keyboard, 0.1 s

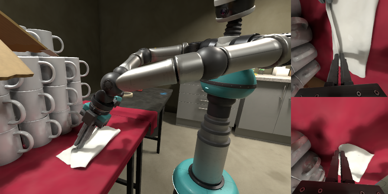R -180 280 538, -34 90 -29, 89 21 -40, 5. L -203 279 398, -49 87 -2, 85 47 -26, 4. Camera 303, 1 27 96, 100 -4 0

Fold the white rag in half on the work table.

R> a1 z15 L> w1 z16
